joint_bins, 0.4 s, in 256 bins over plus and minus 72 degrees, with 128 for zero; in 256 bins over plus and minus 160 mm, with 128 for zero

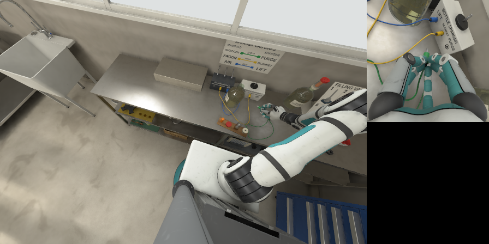R joints 38 58 95 -102 -51 144, 633 -210 108, 59 50 -64, 47 -85 -24, 13, tips 0 -14 146, 14 -5 147, 8 11 147, -8 12 147, -14 -5 147. Torso joints 806. Base. Camera -2 204 909, 38 13 -92, 33 -94 0

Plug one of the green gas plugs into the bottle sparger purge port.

120 126 141 174 139 111 19 128 128 128 128 128 128 128 128 128 128 127 127 128 128 128 128 128 128 128
